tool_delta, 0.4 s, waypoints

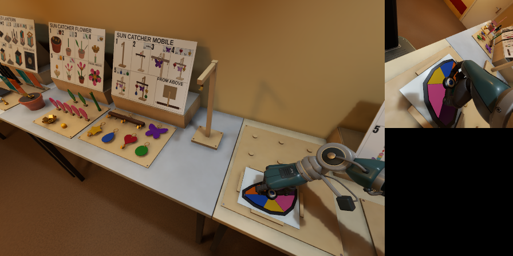R 257 530 224, 2 100 -2, -99 2 11, 17, tips 14 25 106, 18 69 108, 7 45 63, -10 43 56, -22 41 51. Base. Camera 538, 0 70 71, 100 0 0

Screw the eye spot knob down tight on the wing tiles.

R500498499499500554485t506511497i501487494m500500500r500500500l501499501 B500500500
